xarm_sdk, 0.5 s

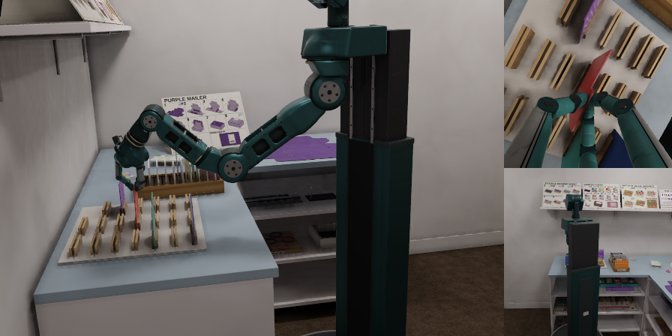R 548 -331 144, -14 -31 -94, -91 41 0, 0, tips 0 -9 152, 5 3 152, -5 3 152. Base. Camera 1107 1171 603, -53 -81 -26, -83 56 -4
arm.set_servo_cartesian([548.1, -330.9, 144.1, 179.9, -20.0, -114.3])
arm.set_gripper_position(0)
arm.move_thumb(0.0, -9.3, 151.8)
arm.move_index(5.4, 3.1, 151.6)
arm.move_middle(-5.2, 3.0, 151.5)
base.move(0.0, 0.0, 0.0)

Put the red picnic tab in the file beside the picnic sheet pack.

arm.set_servo_cartesian([547.3, -333.1, 249.6, 180.1, -20.1, -114.7])
arm.set_gripper_position(184)
arm.move_thumb(0.0, 16.0, 134.6)
arm.move_index(-24.9, -13.9, 123.4)
arm.move_middle(25.2, -14.1, 123.3)
base.move(0.1, 0.0, 0.0)
